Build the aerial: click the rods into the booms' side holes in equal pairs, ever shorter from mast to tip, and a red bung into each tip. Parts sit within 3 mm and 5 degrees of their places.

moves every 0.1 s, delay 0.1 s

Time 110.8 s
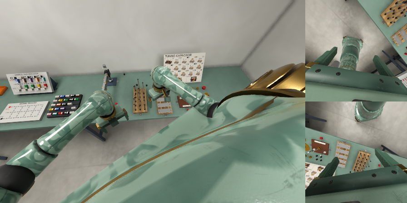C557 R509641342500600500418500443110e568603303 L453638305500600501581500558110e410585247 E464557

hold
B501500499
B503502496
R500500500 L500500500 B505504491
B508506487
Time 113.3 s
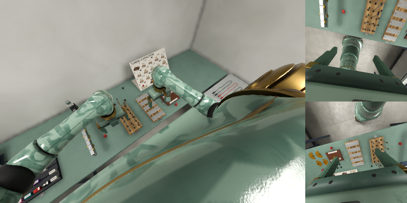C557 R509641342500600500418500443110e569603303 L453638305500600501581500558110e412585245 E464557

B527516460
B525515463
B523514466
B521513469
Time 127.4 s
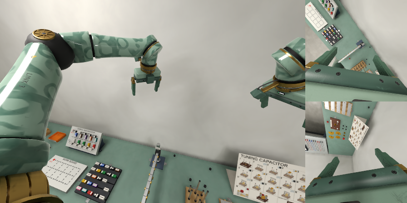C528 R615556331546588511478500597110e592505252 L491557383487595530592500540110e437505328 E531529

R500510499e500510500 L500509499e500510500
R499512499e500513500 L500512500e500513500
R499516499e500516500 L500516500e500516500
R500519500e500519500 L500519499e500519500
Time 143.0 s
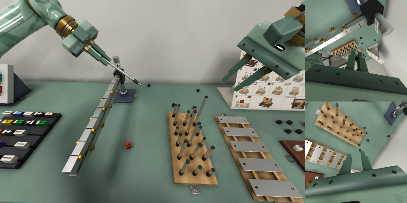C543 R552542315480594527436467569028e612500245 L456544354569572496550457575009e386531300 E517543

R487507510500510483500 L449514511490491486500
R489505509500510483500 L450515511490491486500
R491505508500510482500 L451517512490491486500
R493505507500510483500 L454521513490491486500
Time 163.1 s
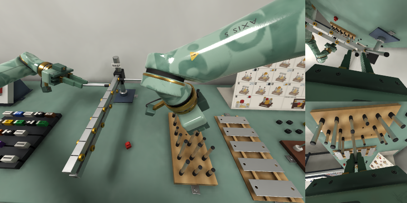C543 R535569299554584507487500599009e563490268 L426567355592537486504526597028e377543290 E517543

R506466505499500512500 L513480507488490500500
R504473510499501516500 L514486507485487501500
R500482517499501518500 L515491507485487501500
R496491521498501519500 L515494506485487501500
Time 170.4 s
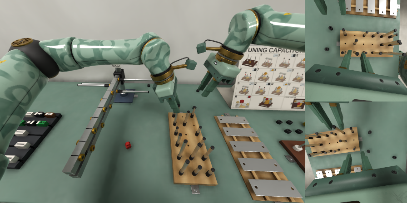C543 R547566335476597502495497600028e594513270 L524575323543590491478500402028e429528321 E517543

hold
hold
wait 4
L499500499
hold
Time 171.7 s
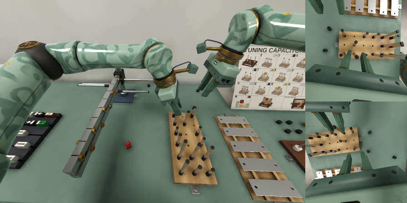C543 R547566335476597502495497600028e595513270 L525577323543590491478500402026e430529321 E517543

hold
L500497499
L500492499
L498483500499499499500
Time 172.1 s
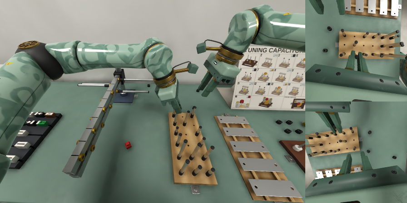C543 R547566335476597502495497600028e595513270 L526577323543590491478500402009e430529321 E517543

L494472501498498498500
R498499496501500499500 L487468503495495496500
R495498490500500498500 L479471507490491494500
R490498480499500494500 L473477509487489492500
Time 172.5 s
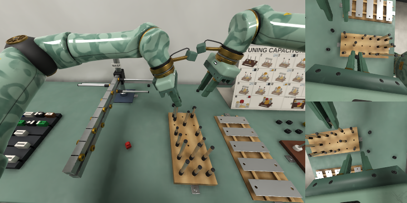C543 R547566335477597502495496600028e595513270 L523567323546588489482498402009e426526320 E517543

R485498468499500487500 L470482509487488492500
R483498460499500482500 L469485508487488492500
R483498457499499480500 L469486508487488492500
R483499458499498480500 L469488509486488491500
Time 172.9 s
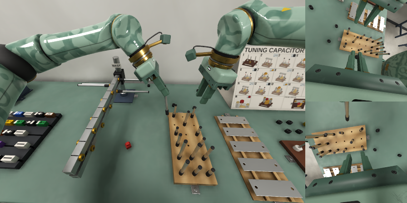C543 R542565323493600501495498600028e593506268 L511558327558579482498480402009e411530316 E517543

R483500458499498480500 L468489509487488492500
R483500459500498480500 L467490508487488492500
R483501459501497480500 L466491507486488492500
R483503461502497481500e458480499 L466493507486488492500
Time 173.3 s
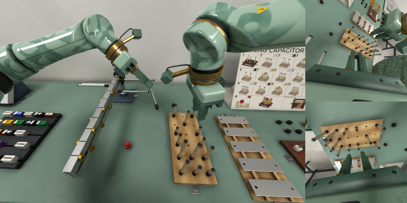C543 R534565306522598501492500600028e582495267 L497554331571567480511461409009e397535309 E517543

R483506462502497481500 L466494507487488492500
R485512470502497484500 L466495507487488492500
R487520482501498491500 L466495506486488493500
R491523491500499496500 L466497506486488493500
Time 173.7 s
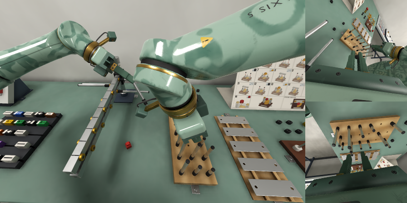C543 R528568291547588506487500599028e564489268 L483551335582554481520442421009e385539299 E517543

R493521496500500499500 L466498506487488492500
R495514498 L465498505487487492500
L465498504486488493500
L466500504486488493500
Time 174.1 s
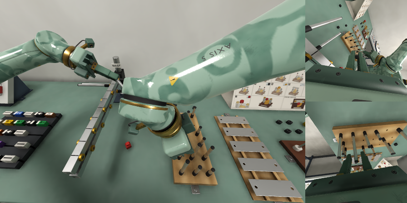C543 R524576288551586507487500599028e558494271 L469550337589543486525427437009e375540287 E517543

L467501504487488493500
R500500500 L466502504487488493500
L466503503487488493500
L467504503486487493500
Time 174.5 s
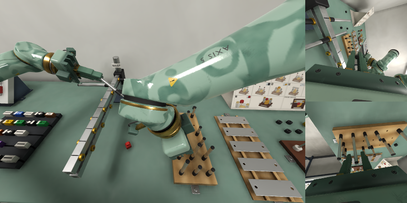C543 R524577288550586507487500599028e558494272 L455550339595531495526413458009e369539276 E517543

L468505503486487493500
L467507503486488493500
L468509504487488493500e494498481
L470512504487487493500e495501482
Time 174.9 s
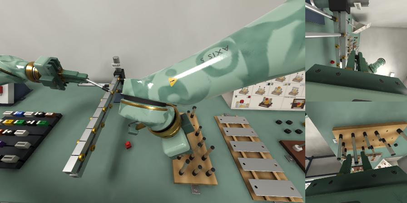C543 R524577289550586507487500599028e558494272 L439553341598520510521404484009e366537266 E517543

L472515504487487493500e496500483
L476520503487487494500e497498486
L481525503487487494500e498497489
L488531501487488494500
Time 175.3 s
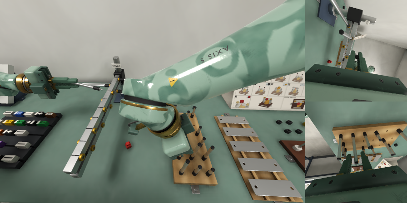C543 R524577289550586507487500599028e558494272 L427560343596513525512401507009e364537260 E517543

L495537500489489495500
L500533499492492496500
L502523498496496498500
L502511499
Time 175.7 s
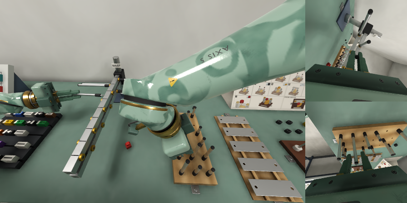C543 R524577289550586507487500599028e558494272 L424572344592511537503403523009e364537258 E517543

hold
L501500499
hold
hold
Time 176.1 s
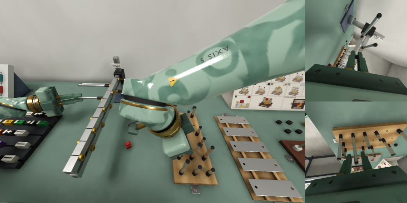C543 R524577289550586507487500599028e558494272 L424577343592511538501403525009e364537259 E517543

L502499500
L505499500
L509499499
L513499499
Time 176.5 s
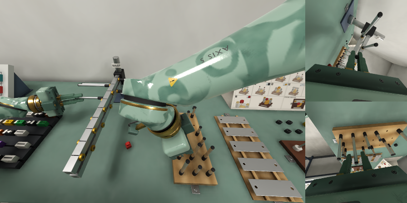C543 R524577289550586507487500599028e558494272 L425577343592511538501403525009e364537259 E517543

L515499499
L514500499
L513500499
L515499498
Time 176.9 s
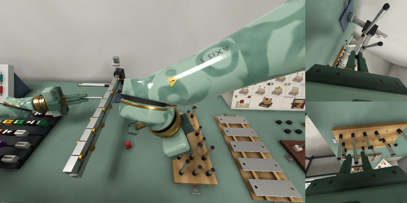C543 R524577289550586507487500599028e558494272 L430577343592511539501403525009e364537260 E517543

L516499499
L513499499
L506499499
L498499499
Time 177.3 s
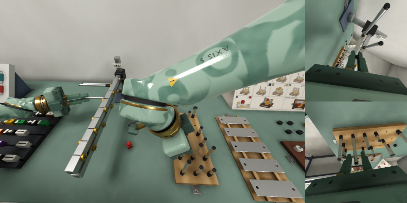C543 R524577289550586507487500599028e559494272 L431577343591511540501403525009e365537260 E517543

L498500499
L499500500
hold
hold
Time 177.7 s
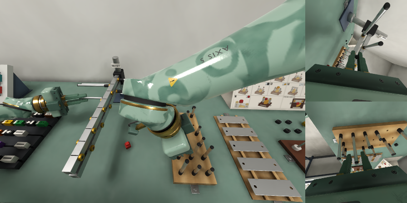C543 R524577289550586507487500599028e558494272 L430577343592511539501403525009e364537260 E517543

hold
R499500499500500500472 L499500500500500500519
hold
hold
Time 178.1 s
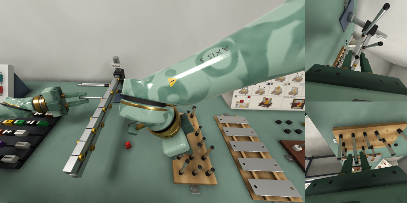C543 R524577288550586507487500599010e558494272 L430577343591511539501403525028e364537260 E517543

L500499499
R500498500 L501498497500501500500
R500493500 L502496489
R499486500500500501500 L503494480502503500500e497498484
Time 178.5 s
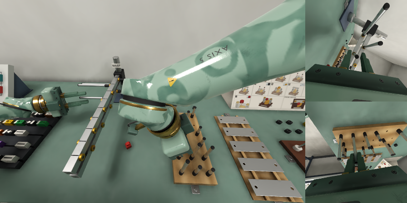C543 R524577288550586507487500599009e558494272 L430577343592511538501403525028e364537260 E517543

R497476501499500506500 L504494478507508501500
R494469504499501512500 L504494482511512502500
R491476510498502516500 L504495487512515502500
R487488516497502518500 L504494488513515502500
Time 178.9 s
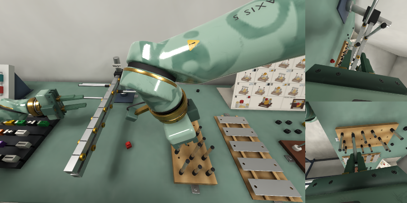C543 R522567290540592505488499599009e563490268 L431575335596509528505401514028e363537257 E517543

R484498519497502519500 L504493489513515501500
R484502520498502520500 L504493490513515501500
R484504520499502520500 L504492491513515501500
R485505521499502520500 L504492491514515501500
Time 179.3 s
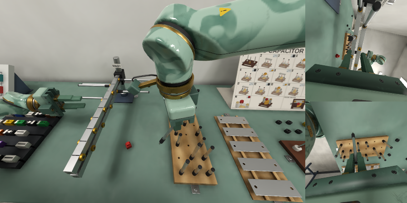C543 R516566298513599501490500600009e573496271 L433572330599508508508401493028e364538261 E517543

R485505522499502520500 L504492492514515501500
R485505522499502520500 L504492493514514501500
R485504522499502520500 L504492494514514501500
R486504521499503520500 L504492493514514501500
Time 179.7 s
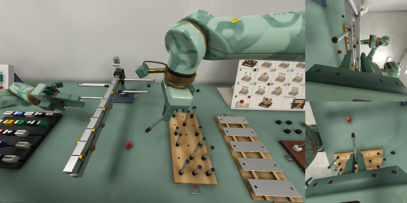C543 R509568308484599499493500600009e581507274 L434569327599510489506405471028e365539266 E517543

R486504522499503520500 L504492494514514501500
R486503522499502520500 L504493494515513501500
R485503522500502520500 L504493495515513501500
R486503522500503520500 L505494494515513501500
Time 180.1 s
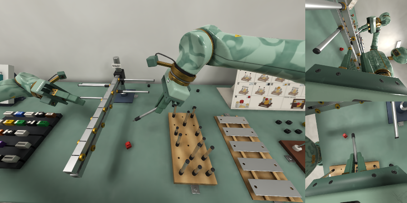C543 R503570317456590498497500600009e587520277 L436566325595516472500413450028e367540271 E517543

R486502522500503520500 L505495494515513501500
R486502522500502520500 L505496495515513501500
R485502522501502520500 L505497495515513501500
R485502522501503520500 L505498495515513502500
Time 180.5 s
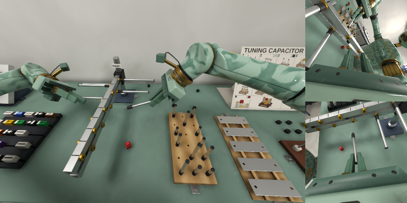C543 R498570326435576500500500600009e588534279 L438564323589523460491424435028e369541276 E517543

R484501523501503520500 L506500495515512502500
R484500523501502518500 L505502494515512502500
R486501518500502512500 L504503494511509501500
R490501510500501505500 L503503496507505500500
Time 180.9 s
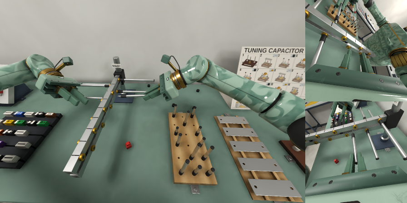C543 R491571337415553503504500600009e585548280 L440565321579537451478442422028e371540280 E517543

R494500504 L502502497503502500500
hold
hold
hold
R498498499
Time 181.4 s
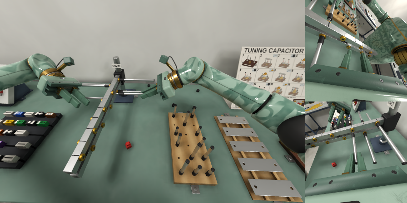C543 R489572339414551504504500600009e581550281 L441566320577539450476445420028e371540280 E517543

R495497500
R491498500
R489499500
R487499500
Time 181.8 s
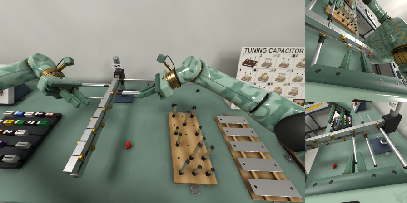C543 R486571339414551503504500600009e580550281 L441566320577539450476445420028e371540280 E517543

R486499500
R487500500
R486500500
R486499500
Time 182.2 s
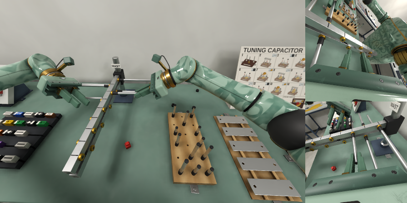C543 R482571340414551503504500600009e575550283 L440566320577539450477445420028e370540280 E517543

R488499499
R496500499
R502499499
R503499499
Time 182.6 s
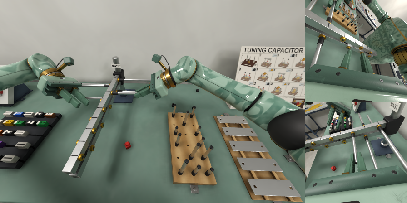C543 R483571340414551503504500600009e576550282 L441566320577539450476445420028e371540280 E517543

hold
hold
R501499499
R501499499500500500519
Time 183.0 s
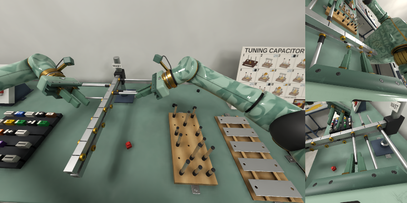C543 R484571340414551504504500600009e577550282 L441566320577539450476445420028e371540280 E517543

hold
hold
hold
R502499500 L501499499
R511494499 L504496498501501500500
